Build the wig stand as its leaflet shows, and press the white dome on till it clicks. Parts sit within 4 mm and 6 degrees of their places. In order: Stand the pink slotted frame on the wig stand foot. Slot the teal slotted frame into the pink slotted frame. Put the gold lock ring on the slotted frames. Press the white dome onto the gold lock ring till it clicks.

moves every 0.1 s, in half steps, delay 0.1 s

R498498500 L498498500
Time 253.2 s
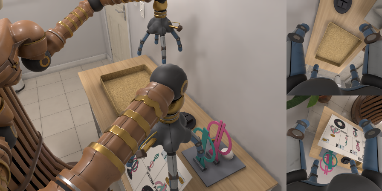C539 R511635343500600500488500599195t500390679i609500679m500609679r391500679e444580264 L517628502500600500512500401195t500610679i610500679m500390679r390500679e429576555

B500500505
B500500518
B500500534
B500500549
B500500559
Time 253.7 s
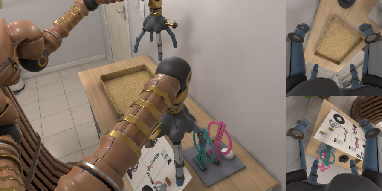C539 R516635354500600500481500598195t500390679i609500679m500609679r391500679e452580269 L510627513500600500519501402195t500610679i610500679m500390679r390500679e421576558

L496500504 B500500563
B500500563
B500500558
B500500548
B500500533
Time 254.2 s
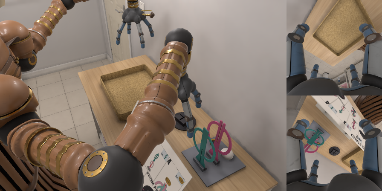C539 R523635393500600500459500591195t500390679i609500679m500609679r391500679e482580295 L481628547500600500541500409195t500610679i610500679m500390679r390500679e384576570

B500500517
hold
hold
hold
hold
